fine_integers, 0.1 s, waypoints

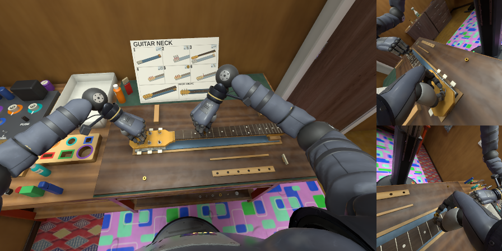R 457 -127 970, -1 0 -100, -58 81 0, 1, tips 16 35 124, 16 57 125, 7 46 63, -10 43 55, -22 42 51. L 482 136 926, 0 0 -100, 41 91 0, 1, tips 16 -35 123, 16 -58 123, 7 -44 70, -10 -41 63, -21 -39 56. Base. Head -9 54. Camera 123 -12 1492, 58 -9 -81, -16 -99 0
45742,-12703,96973,9560,-29855,-4,144,1609,3503,12414,1615,5732,12534,687,4563,6271,-1008,4342,5544,-2194,4214,5055,48166,13618,92606,6623,30697,14,86,1557,-3504,12293,1621,-5821,12322,671,-4358,7039,-1008,-4061,6281,-2126,-3943,5644,0,0,0,-1572,9433

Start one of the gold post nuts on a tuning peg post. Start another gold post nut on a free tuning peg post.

46682,-6777,95973,9559,-29965,-32,0,1619,4690,12042,1782,4658,12159,682,4468,6349,-1022,4370,5528,-2154,4213,5048,48244,14112,94606,6492,30768,42,0,1557,-3804,12193,1621,-5721,12322,671,-4358,6739,-1008,-4061,5981,-2026,-4043,5444,0,1,5,-1438,9425
